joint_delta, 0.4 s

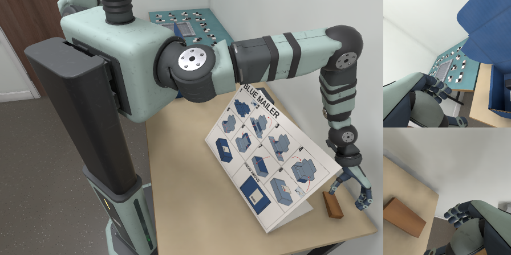R joints 114 47 -12 85 44 0 13, 272 -637 869, -48 -1 -88, 16 -98 -7, 62, tips 13 2 105, 18 77 106, 3 76 105, -11 77 102. L joints 157 33 -42 133 -27 28 -46, 408 421 1016, 20 4 -98, -96 -21 -20, 45, tips 13 -11 105, 17 -69 106, 3 -68 106, -10 -69 102. Torso joints 801. Base. Camera -286 -472 1511, 56 43 -71, 61 -79 1

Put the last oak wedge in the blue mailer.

R409498542454476503517501t500501500i500500500m500500500r500500500 L500500501500500500500501t500500500i500500500m500500500r500500500 B500500500
